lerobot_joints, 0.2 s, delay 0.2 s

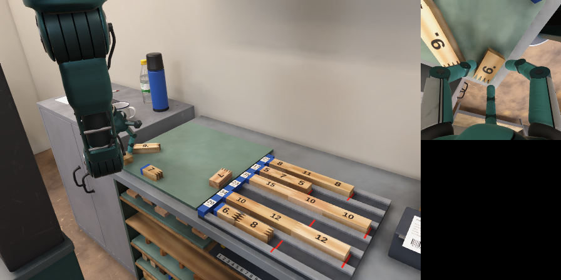R joints -67 14 103 -37 -99 -123, 292 335 46, 0 0 -100, -100 4 0, 61, tips 0 -39 152, 34 19 152, -34 20 153. Torso joints 737. Base. Camera -180 -561 579, 64 61 -46, 67 -74 -5
{"j1.pos": -67.1, "j2.pos": 14.2, "j3.pos": 102.9, "j4.pos": -37.3, "j5.pos": -98.7, "j6.pos": -122.7, "grip.pos": 42, "thumb_x.pos": 0.0, "thumb_y.pos": -39.1, "thumb_z.pos": 152.4, "index_x.pos": 33.6, "index_y.pos": 19.4, "index_z.pos": 152.0, "middle_x.pos": -33.9, "middle_y.pos": 19.6, "middle_z.pos": 152.5, "t1.pos": 737.0, "forward.pos": 0.0, "left.pos": 0.0, "turn_left.pos": 0.0}

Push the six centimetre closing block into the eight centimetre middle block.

{"j1.pos": -67.1, "j2.pos": 13.8, "j3.pos": 101.8, "j4.pos": -37.2, "j5.pos": -97.4, "j6.pos": -121.6, "grip.pos": 41, "thumb_x.pos": 0.0, "thumb_y.pos": -39.2, "thumb_z.pos": 152.4, "index_x.pos": 33.6, "index_y.pos": 19.7, "index_z.pos": 152.0, "middle_x.pos": -33.0, "middle_y.pos": 19.6, "middle_z.pos": 152.5, "t1.pos": 737.0, "forward.pos": -0.1, "left.pos": 0.0, "turn_left.pos": 0.0}
